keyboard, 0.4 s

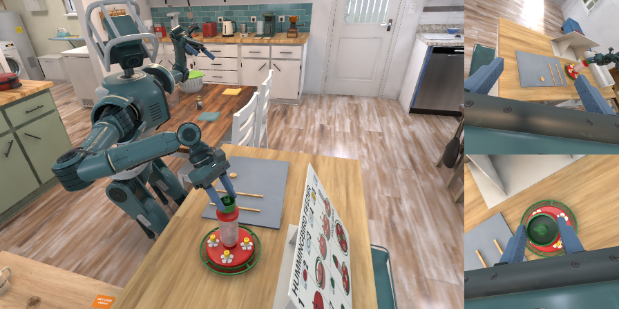R -38 507 580, 43 86 -29, -55 -1 -84, 47. L -142 279 1337, 66 38 -65, -55 -34 -76, 110. Base. Camera 718, -2 53 85, 100 4 0

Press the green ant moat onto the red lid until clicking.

R> f12 x10
